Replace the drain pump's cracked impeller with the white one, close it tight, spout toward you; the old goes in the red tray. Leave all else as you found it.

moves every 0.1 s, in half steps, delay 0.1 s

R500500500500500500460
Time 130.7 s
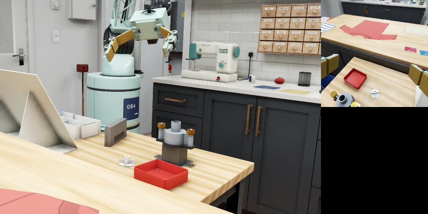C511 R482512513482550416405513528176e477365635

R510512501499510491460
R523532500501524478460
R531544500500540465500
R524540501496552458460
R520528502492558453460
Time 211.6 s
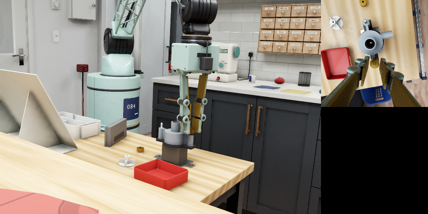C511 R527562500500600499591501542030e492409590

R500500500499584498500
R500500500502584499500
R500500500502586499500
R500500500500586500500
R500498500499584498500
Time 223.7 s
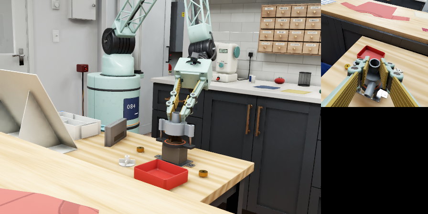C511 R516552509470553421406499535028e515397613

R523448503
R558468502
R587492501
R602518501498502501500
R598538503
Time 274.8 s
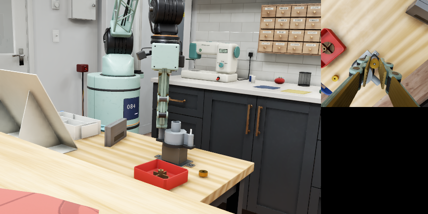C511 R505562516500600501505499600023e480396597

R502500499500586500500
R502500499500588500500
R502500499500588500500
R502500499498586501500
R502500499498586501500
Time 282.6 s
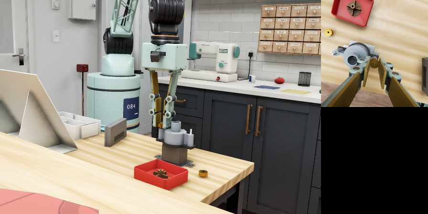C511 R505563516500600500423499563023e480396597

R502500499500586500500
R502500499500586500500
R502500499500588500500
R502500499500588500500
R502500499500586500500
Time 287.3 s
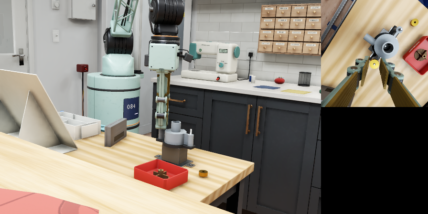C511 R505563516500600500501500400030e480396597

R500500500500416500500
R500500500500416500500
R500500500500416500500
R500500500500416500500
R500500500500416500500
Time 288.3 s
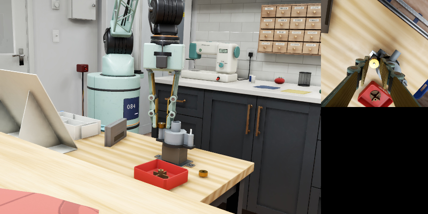C511 R505563516500600500600500500030e480396597

R500500500500416500500
R500500500500416500500
R500500500500416500500
R500500500500416500500
R500500500500416500500
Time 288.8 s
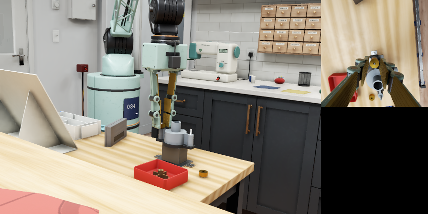C511 R505563516500600500577500564030e480396597

R500500500500422500470
R500500500500446500500
R500500500500472500500
hold
hold
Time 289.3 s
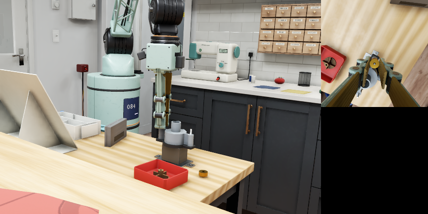C511 R505563516500600500529500596023e480396597

hold
hold
hold
R500500500500534500500
R500500500500570500500
R500500500500586500500
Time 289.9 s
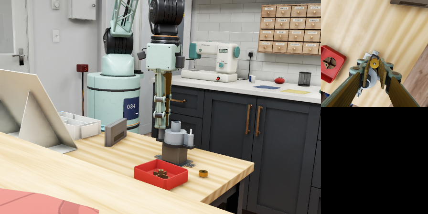C511 R505563516500600500537500593023e480396597

R500500500500584500500
R500500500500586500500
R500500500500586500500
R500500500500584500500
R500500500500584500500
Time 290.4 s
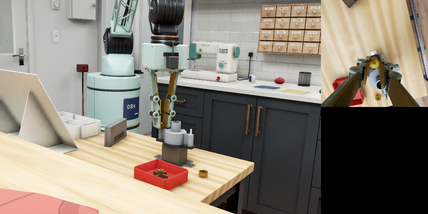C511 R505563516500600500592500539023e480396597

R501500502500586500500
R501500502500586500500
R501500502500584500500
R501500502500582500500
R501500502500582500500
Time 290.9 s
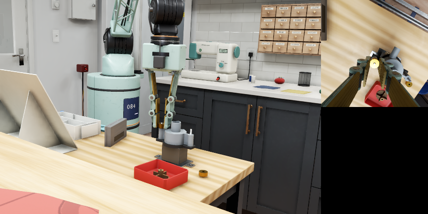C511 R504563516500600501590500456023e480396596

R503500501500582500500
R503500501500582500500
R503500501500582500500
R503500501500582500500
R503500501500582500500
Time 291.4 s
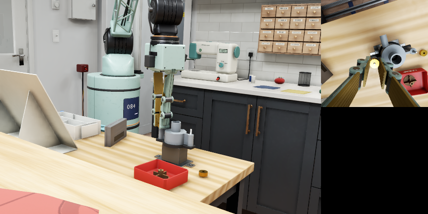C511 R504563516500600501542501409023e480396596

R503500501500582500500
R503500501500582500500
R502500499499582498500
R502500499499584498500
R502500499500584500500
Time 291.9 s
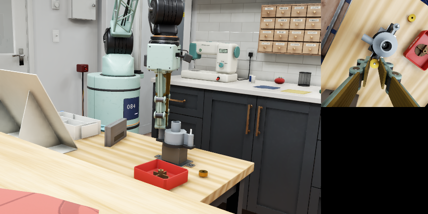C511 R504563516500600501469500405023e480396597

R503500498500576500500
R502500499500548500500
hold
R500500500499506498500
hold
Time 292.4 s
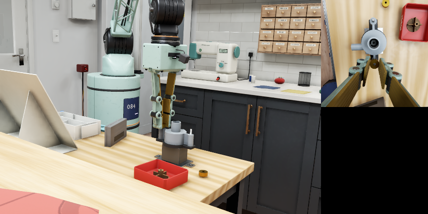C511 R505563516500600500428500431024e480396597

hold
R500500500500502500510
R500500500500502500507
hold
hold
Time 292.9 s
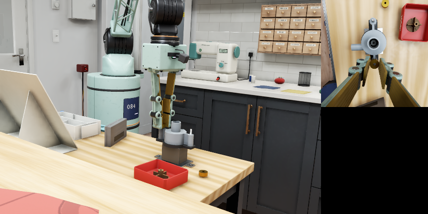C511 R505563516500600500427500432034e480396597

hold
hold
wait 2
R500488500
R500476500
R500468500
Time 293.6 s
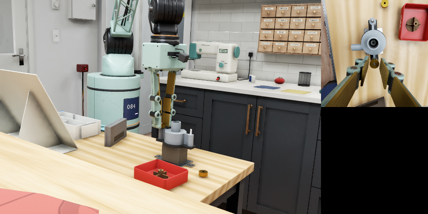C511 R505560516500600500427500432031e479395598

R502468499500498500509
R506456494497488499500
R512444488494472499500
R520450476493450500500
R529468463494432501500
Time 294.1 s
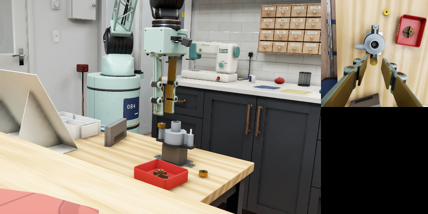C511 R507549513501600496442498419040e479389603

R533488461498424504500
R532498464498422504500
R530506465498422504500
R529510466497422502500
R527514464497422502500
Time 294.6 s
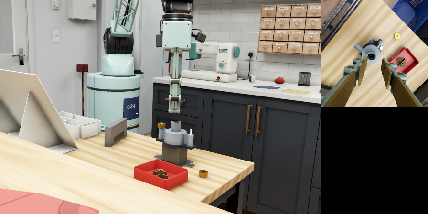C511 R515548504501600496509495401040e483395599

R527516467498422504500
R530516468498422504500
R530516468497422502500
R527518467497422502500
R527518467497422502500
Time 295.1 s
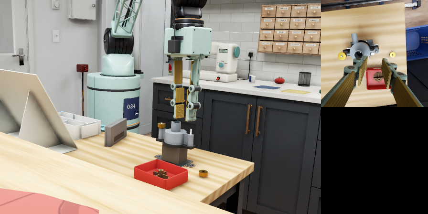C511 R522552495501600496573496432040e488404592

R527520467497424502500
R526522470498424504500
R524526471498424504500
R524528471497422502500
R522530475498422501500
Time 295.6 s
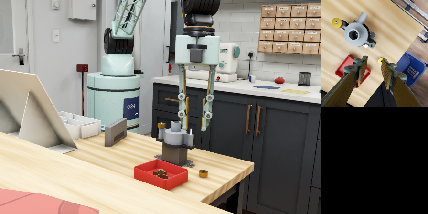C511 R529558487501600496600499496040e492415586

R522530475499422503500
R520536479499424503500
R518540480499424503500
R515548482499424503500
R515556482501426502500
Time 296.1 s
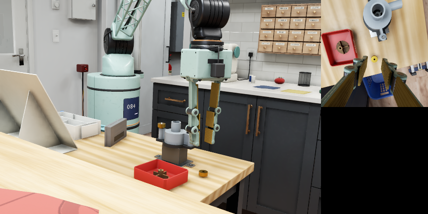C511 R534568481501600499579501562040e496427579

R510564489501444502500
R506564494503464501500
R503542498500484500500
R501516497
R500498500497500499500
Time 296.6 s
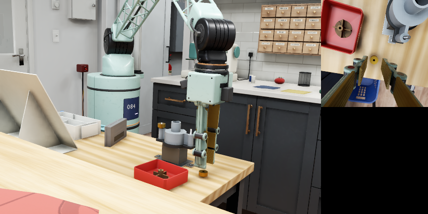C511 R536580480500600501557500582040e498437575

hold
R498506501
R497520499
R497538499
R497544499
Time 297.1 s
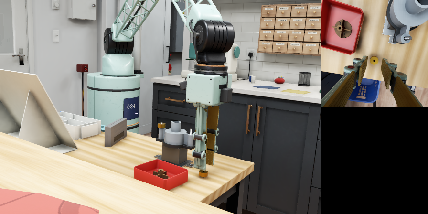C511 R535582480500600500557500582040e498438575

R498530501
R500512500
hold
hold
R500500500500500500460
hold
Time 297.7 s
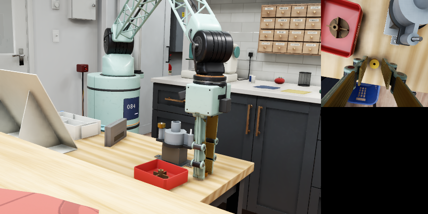C511 R535588480500600500557500582040e499441573

hold
hold
hold
hold
hold
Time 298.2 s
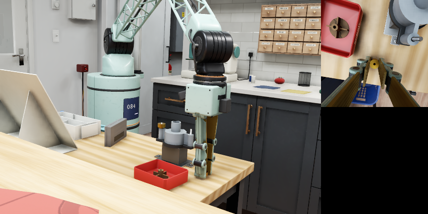C511 R535588480500600500557500582023e499441573

hold
R500476500499490498500
R500452500497478499500
R499438503497456499500
R499450506498438501500
R497460507498430501500
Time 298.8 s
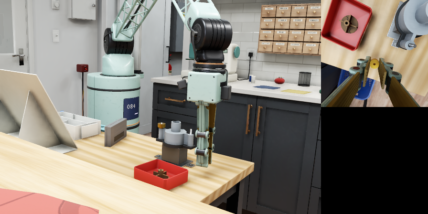C511 R535578480501600498530502595023e497433577

R497458507498428501500
R495460508498428501500
R495464510499428503500
R496464512499428503500
R495464515499428503500
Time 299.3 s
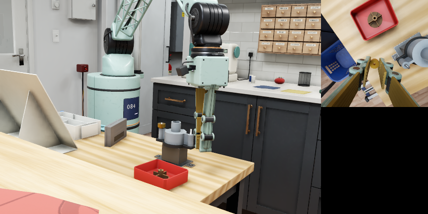C511 R534568482502600496465504593023e495424581

R493466519499428503500
R491470520499428503500
R490470522500428504500
R489472523500428504500
R489476528502428503500
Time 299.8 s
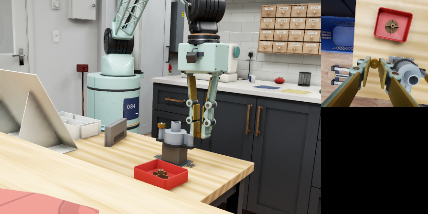C511 R532561487502600496418504557023e494417585

R487478529503428505500
R487482532503428505500
R485482537503432505500
R484498538505446504500
R485510537507464503500
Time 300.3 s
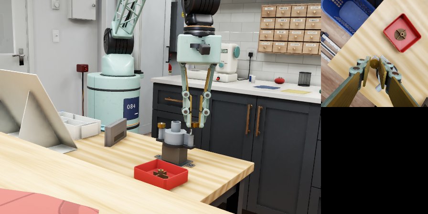C511 R528556497501600497400500493023e491407591

R490514522507482503500
hold
hold
R500500500502500499500
hold
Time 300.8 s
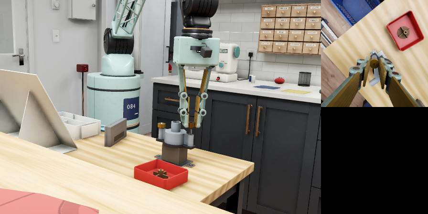C511 R527557500500600500401500485023e491407591

hold
R500502500
R500504500
R502504499
R502504499
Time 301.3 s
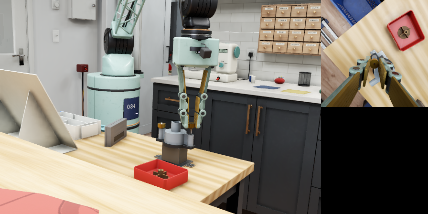C511 R527558500500600500401500485023e491407591

R500504500
R500506500
R500506500
R500506500
hold
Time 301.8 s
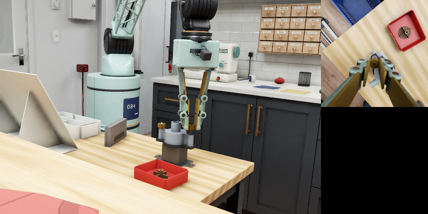C511 R527560499500600501401500485023e491408590

hold
R500500500
hold
R500502500
R500506500
R500512500
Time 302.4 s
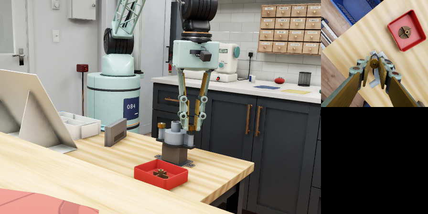C511 R527560500500600500401500485023e492409590

R500514500
R500510500
R500504500
hold
hold
R500504500498534501500
